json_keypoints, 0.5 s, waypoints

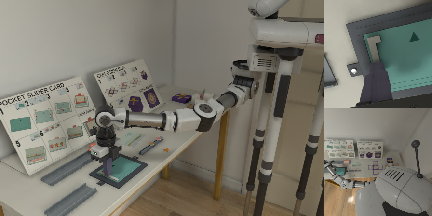R 729 486 828, 1 0 -100, -36 -93 0, 0. Base. Camera 356 1326 1451, 19 -91 -38, -98 -21 1
{"arm": {"points": [727.6, 485.6, 947.6, 732.7, 494.9, 827.6, 725.6, 476.2, 827.5]}, "base": [0.0, 0.0, 0.000]}

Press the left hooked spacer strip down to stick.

{"arm": {"points": [727.6, 485.6, 937.3, 732.8, 494.9, 817.3, 725.7, 476.1, 817.2]}}
